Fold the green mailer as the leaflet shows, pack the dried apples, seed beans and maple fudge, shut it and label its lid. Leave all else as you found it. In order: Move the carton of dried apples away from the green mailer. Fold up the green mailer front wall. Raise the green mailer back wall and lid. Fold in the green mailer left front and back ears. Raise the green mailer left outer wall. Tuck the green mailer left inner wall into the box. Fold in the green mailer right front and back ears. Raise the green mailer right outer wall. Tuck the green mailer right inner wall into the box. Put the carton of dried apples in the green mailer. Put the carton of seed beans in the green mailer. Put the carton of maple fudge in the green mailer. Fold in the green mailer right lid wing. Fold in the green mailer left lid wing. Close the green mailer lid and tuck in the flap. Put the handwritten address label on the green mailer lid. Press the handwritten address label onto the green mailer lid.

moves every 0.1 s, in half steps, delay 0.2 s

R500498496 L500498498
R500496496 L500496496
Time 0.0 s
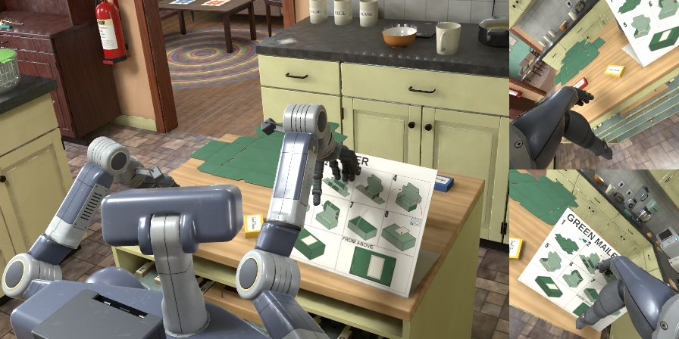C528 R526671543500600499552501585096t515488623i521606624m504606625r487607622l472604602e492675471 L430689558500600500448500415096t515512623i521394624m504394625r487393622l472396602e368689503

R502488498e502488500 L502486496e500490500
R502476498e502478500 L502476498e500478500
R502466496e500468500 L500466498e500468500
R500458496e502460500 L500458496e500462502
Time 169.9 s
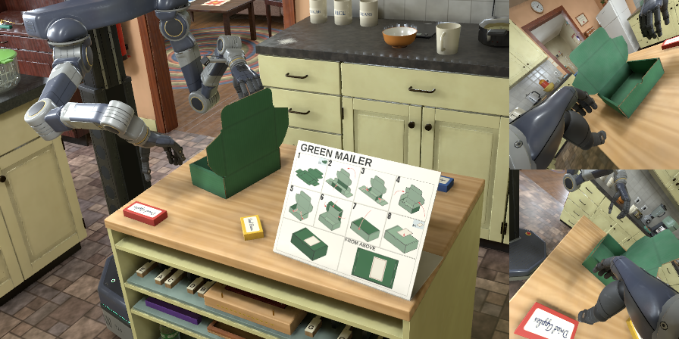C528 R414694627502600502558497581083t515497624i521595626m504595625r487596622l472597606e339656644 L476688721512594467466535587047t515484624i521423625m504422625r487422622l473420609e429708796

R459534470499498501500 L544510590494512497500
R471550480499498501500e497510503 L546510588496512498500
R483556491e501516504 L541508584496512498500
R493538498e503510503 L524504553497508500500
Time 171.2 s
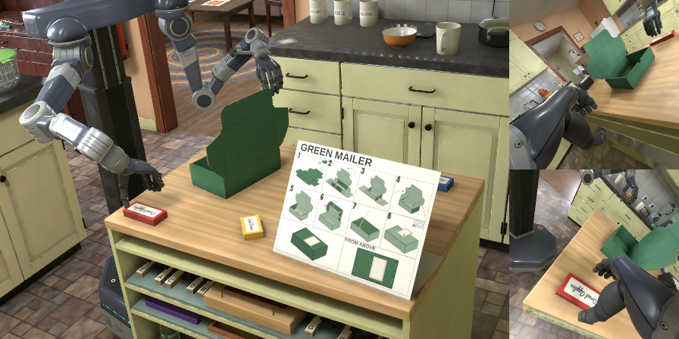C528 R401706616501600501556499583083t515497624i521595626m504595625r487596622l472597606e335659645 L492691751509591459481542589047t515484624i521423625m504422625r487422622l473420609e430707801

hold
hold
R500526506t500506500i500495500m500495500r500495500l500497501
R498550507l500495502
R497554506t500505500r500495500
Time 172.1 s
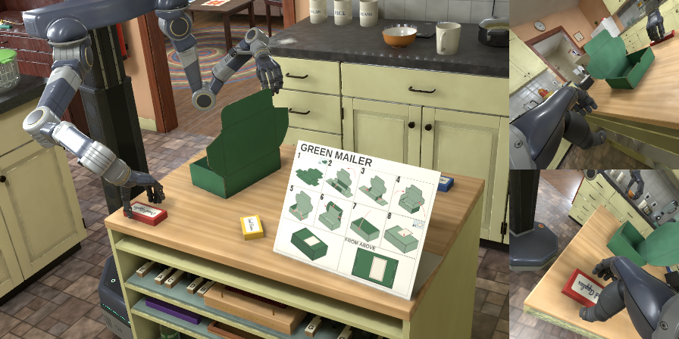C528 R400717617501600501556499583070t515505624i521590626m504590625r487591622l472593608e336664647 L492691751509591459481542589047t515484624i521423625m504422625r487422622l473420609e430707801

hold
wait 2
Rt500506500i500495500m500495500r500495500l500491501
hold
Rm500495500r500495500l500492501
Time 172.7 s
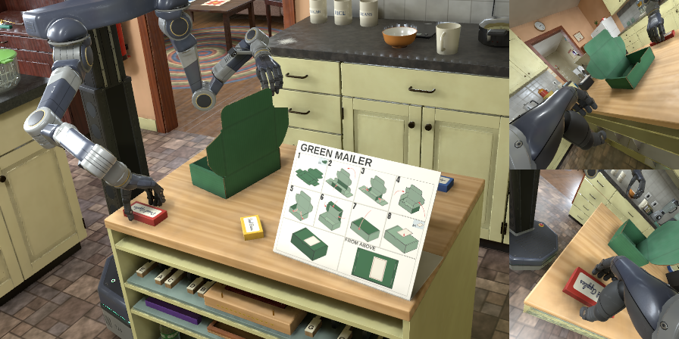C528 R400718617501600501556499583071t515504624i521589626m504590625r487591622l472593608e336664647 L492691751509591459481542589047t515484624i521423625m504422625r487422622l473420609e430707801

Rt500505500i500495500m500495500r500495500l500494500
Rt500505500i500495500m500495500r500495500l500494500
Ri500495500m500495500r500495500l500495500
Rt500504500i500495500m500495500r500495500l500494500
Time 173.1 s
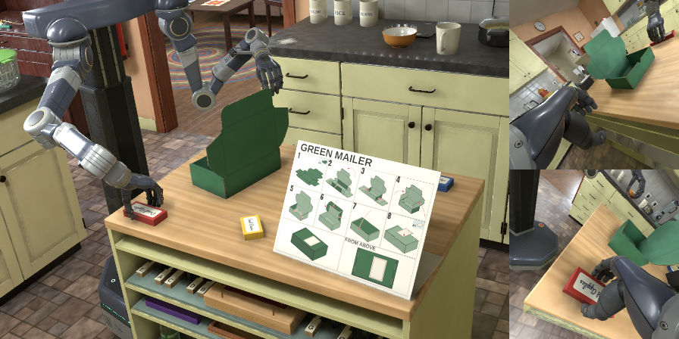C528 R400718617501600501556499583058t515510624i521584626m504584625r487584622l473582609e336664647 L492691751509591459481542589047t515484624i521423625m504422625r487422622l473420609e430707801

Rt500502500i500499500m499500500r500495500l500499500
Rt500509500i500497500m500499500l500501500
Rt501517498i500494499m500498499r500499500
Rt501519497i499492499m500496499r500498500
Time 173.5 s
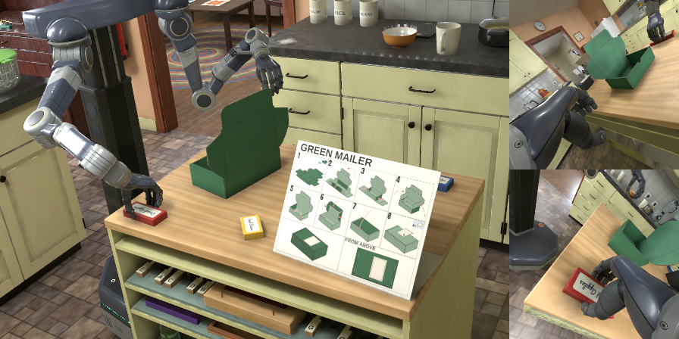C528 R400718617501600501556499583053t515512624i521579626m504580625r487579622l473575609e336664647 L492691751509591459481542589047t515484624i521423625m504422625r487422622l473420609e430707801

Rt501519497i499490499m500494499l500499500
R501476504i500489499l500498500
R503432506t500517497e491472490
R511410512500502500500
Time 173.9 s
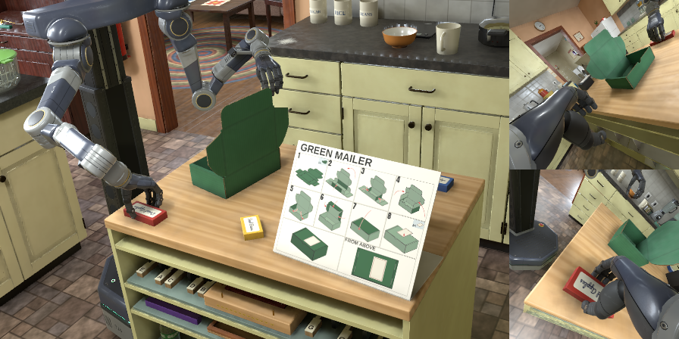C528 R400718617501600501556499583050t516515624i521580625m504580625r487579622l473577609e336664647 L492691751509591459481542589047t515484624i521423625m504422625r487422622l473420609e430707801

R523420522
R544442536500504500500
R563464551500504500500
R575480561500504500500e530500497
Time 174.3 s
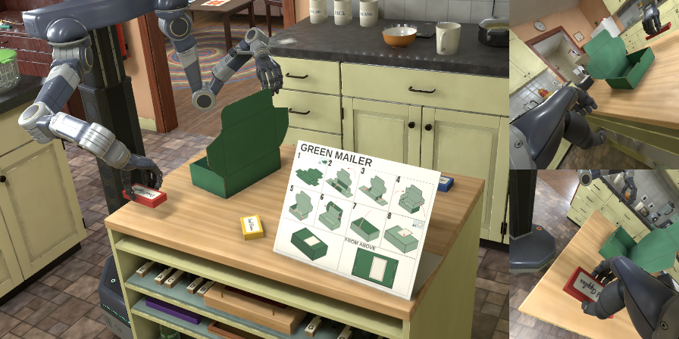C528 R403703619501600501557499582050t516515624i521579626m504579625r487579622l473575609e334659645 L492691751509591459481542589047t515484624i521423625m504422625r487422622l473420609e430707801

R582488566500506500500e534500499
R585492569500506500500e544504501
R583492570501506499500e548504502
R585492569501506499500e552502504
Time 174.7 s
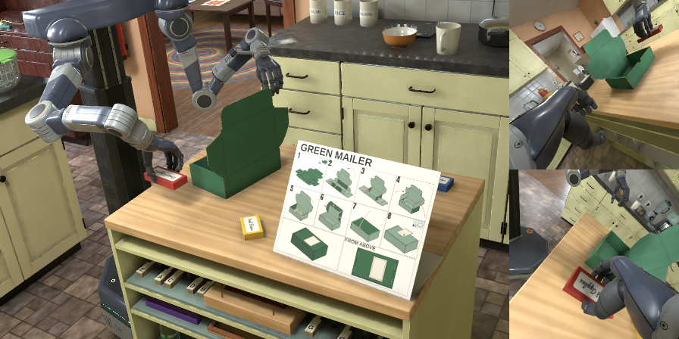C528 R419697631500600500560500580050t516515624i521579626m504579625r487579622l473575609e340658644 L492691751509591459481542589047t515484624i521423625m504422625r487422622l473420609e430707801

R583492568499506499500t499518497r501497499e555498504
R583492568499506499500e559496506
R583492568501506499500e563494510
R583492568501506499500e569492513
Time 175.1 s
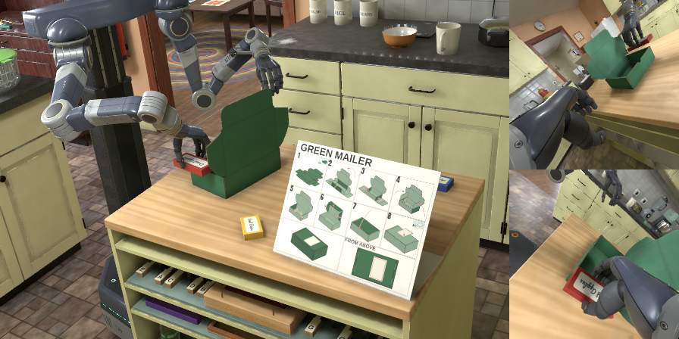C528 R440696647500600500564500577050t515515624i521579626m504579625r488579622l473575609e355658645 L492691751509591459480542589047t515484624i521423625m504422625r487422622l473420609e430707801

R583492568499506499500e569488516
R583492568499506499500e571488522
R583492568499506499500e574486527
R563494554e557488524
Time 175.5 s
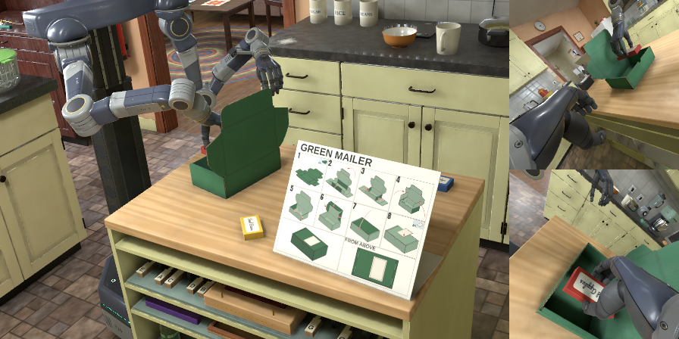C528 R456695660500600501567499574050t515515624i521579626m504579625r488579621l473575609e366656647 L492691751509591459480542589047t515484624i521423625m504422625r487422622l473420609e430707801

R527496527500502497500
hold
R494498497
hold
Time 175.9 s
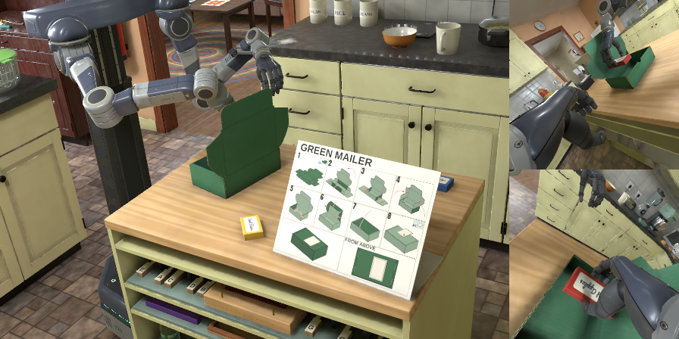C528 R470694671501600500569499572050t515515624i521579626m504579625r488579621l473575609e378654652 L492691752509591459480542589047t515484624i521423625m504422625r487422622l473420609e430707801

R497520500
R499558501
R499584501
R497590500e501538516
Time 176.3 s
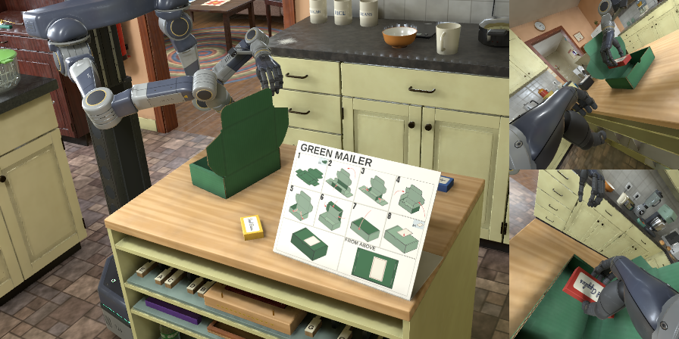C528 R470695670501600500569499572050t515515624i521579626m504579625r488579621l473575609e377655652 L492691752509591459481542589047t515484624i521423625m504422625r487422622l473420609e430707801

R496576501e501530513
R496550501
R499524501
R499506501
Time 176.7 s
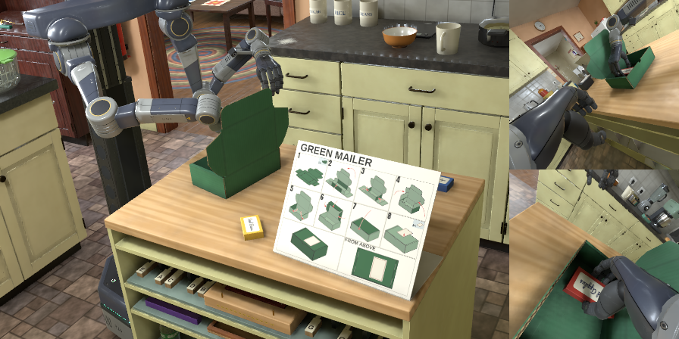C528 R470715671501600501569499572050t515515624i521579626m504579625r488579621l473575609e377665655 L492691752509591459480542589047t515484624i521423625m504422625r487422622l473420609e430707801

hold
hold
R497498500
hold
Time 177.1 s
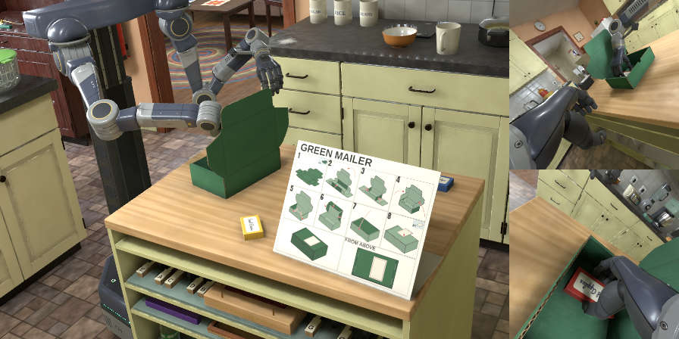C528 R470717671501600500569499572050t515515624i521579626m504579625r488579621l473575609e377665656 L492691752509591459481542589047t515484624i521423625m504422625r487422622l473420609e430707801

R496498498
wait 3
Rt499509499i500495500m500497500r500499500
Rt501500500i500499500m500499500r500499500
Rt500498500i500501500m500501500r500502500l500502500
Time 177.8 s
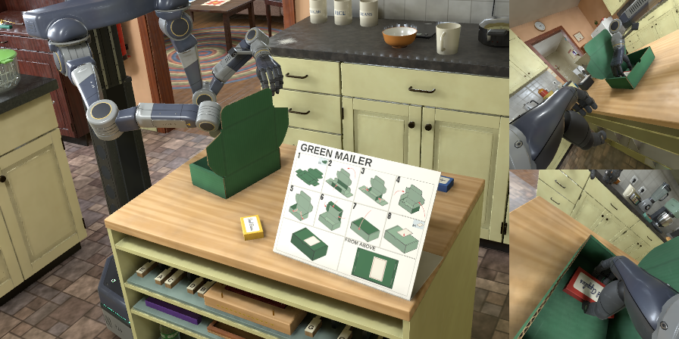C528 R470717670501600500569499572050t515515624i521579626m504579625r488579621l473575609e377665655 L492691752509591459481542589047t515484624i521423625m504422625r487422622l473420609e430707801

Rt500498500i500503500m500503500r500503500l500503500
Rt500497500i500504500m500504500r500505500l500505500
Rt500494500i500506500m500506500r500506500l500510500
Rt500496500i500504500m500504500r500504500l500510500
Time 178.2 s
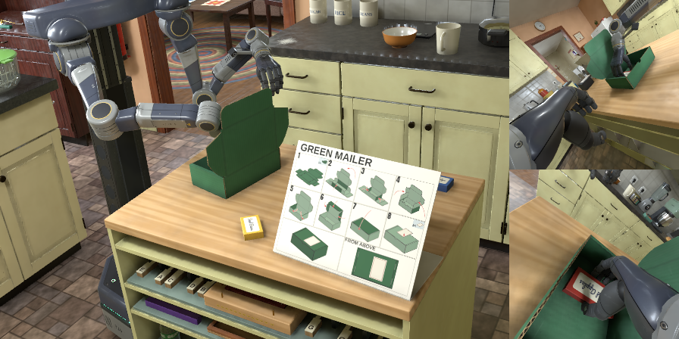C528 R470717670501600500569499572055t515512624i521582626m504582625r488582622l473578609e377665655 L492691752509591459481542589047t515484624i521423625m504422625r487422622l473420609e430707801

Rl500506500
Rl500502500
hold
R497488500
R497470500
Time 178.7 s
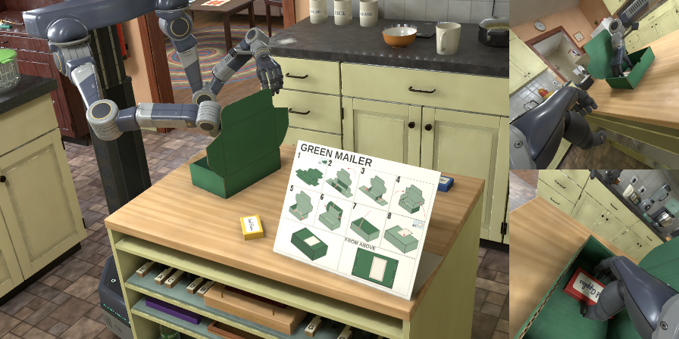C528 R470717670501600500569499572064t515507624i521586626m504586625r488586622l473588609e377665655 L492691752509591459481542589047t515484624i521423625m504422625r487422622l473420609e430707801

R497450500
R497440500
R499432501e505464487
R499426501
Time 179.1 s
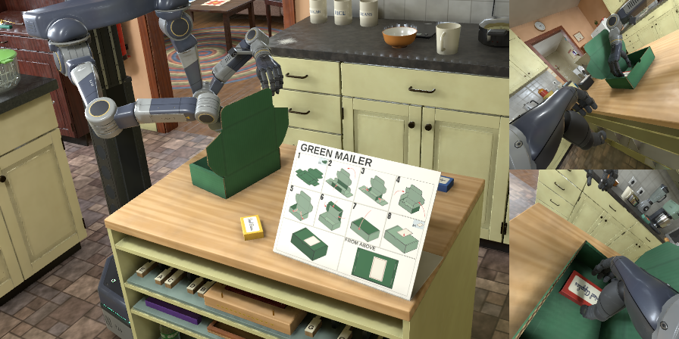C528 R470709670502600500569499572064t515507624i521586626m504586625r488586622l473589609e377663654 L492691752509591459481542589047t515484624i521423625m504422625r487422622l473420609e430707801

R496440501
R497470500
hold
hold
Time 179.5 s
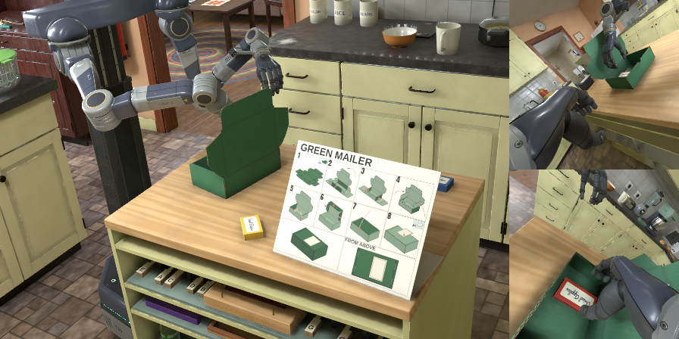C528 R469696670502600500569499572064t515507624i521586626m504586625r488586622l473589609e377656652 L492691752509591459481542589047t515484624i521423625m504422625r487422622l473420609e430707801

hold
hold
R458490484500514500500t500491500i500508500m500509500r500509500l500508497
R421482467500526500500t500490500i500510500m500510500r500510500
R404478460500530500500e397510467
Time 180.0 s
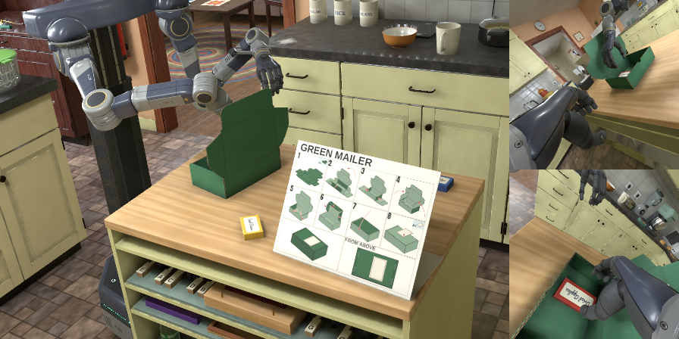C528 R470696670501600500569499572064t515507624i521586626m504586625r488586622l473589609e377656652 L492691752509591459480542589047t515484624i521423625m504422625r487422622l473420609e430707801

R404480460501530501500e396504475
R405484462501532501500e397508485
R407488466501532501500e398512495
R407490466500532500500e398512504
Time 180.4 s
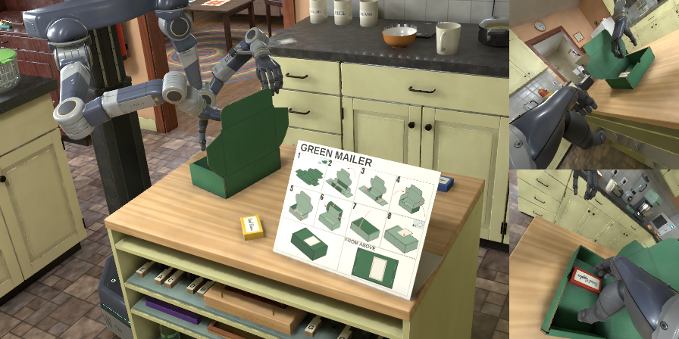C528 R451692662501600500583499556083t515498624i522596626m504596625r488596622l473596606e355658645 L492691751509591459481542589047t515484624i521423625m504422625r487422622l473420609e430707801

R405492465500532500500e400512512
R404494466501534501500e403512521
R404494466501534501500e407512528
R407494466501532501500e412510534
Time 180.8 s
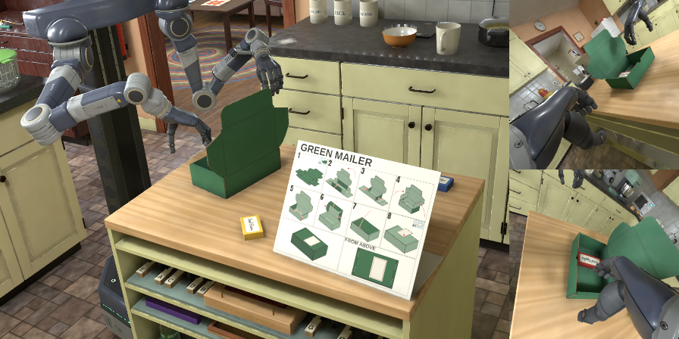C528 R431690654502600500594498533084t515497624i522596626m504596625r488596622l473596606e332661646 L492691752509591459481542589047t515484624i521423625m504422625r487422622l473420609e430707801

R407494466501532501500e416510541
R407494466499534501500e419510547
R411494468499532501500e430508548
R446496482501518501500e459504529
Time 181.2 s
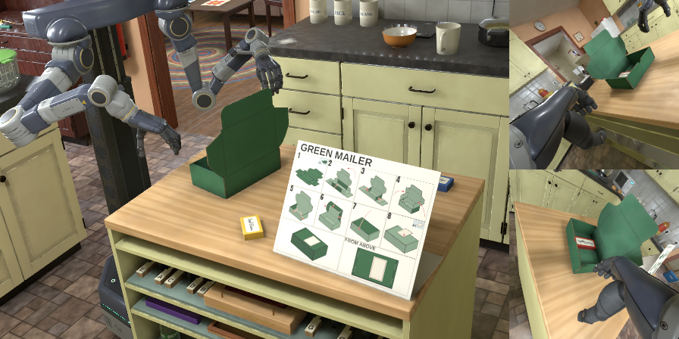C528 R410689646502600500600498508084t515497624i522596626m504596625r488596622l473596606e312664654 L492691751509591459481542589047t515484624i521423625m504422625r487422622l473420609e430707801

R482498495
R500500500499500501500
hold
hold
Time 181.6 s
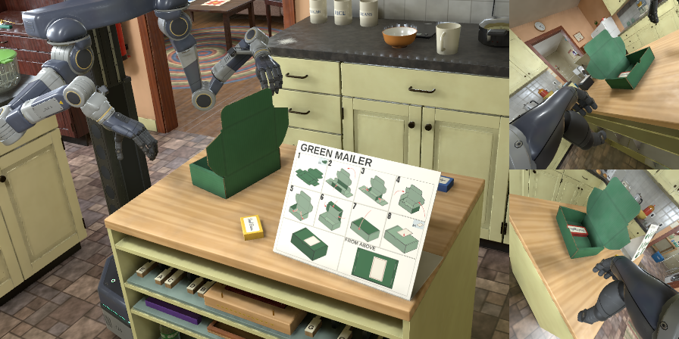C528 R397689642501600500600499493084t515497624i521596626m504596625r488596622l473596606e302665661 L492691751509591459481542589047t515484624i521423625m504422625r487422622l473420609e430707801

hold
hold
hold
R500500503
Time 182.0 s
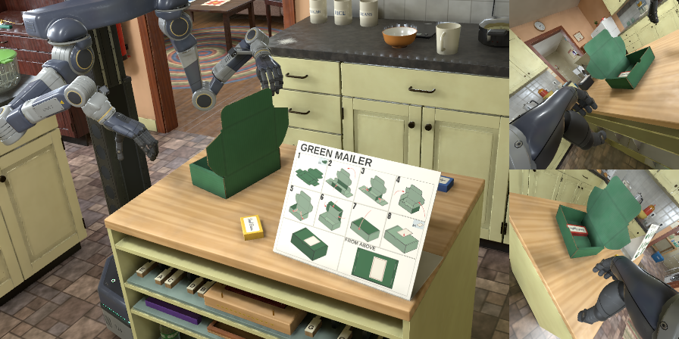C528 R398689642501600499600499493084t515497624i522596626m504596625r488596622l473596606e302665661 L492691751509591459481542589047t515484624i521423625m504422625r487422622l473420609e430707801

hold
R500498503
R500498503
hold
B501497504
B504486516
B509472532
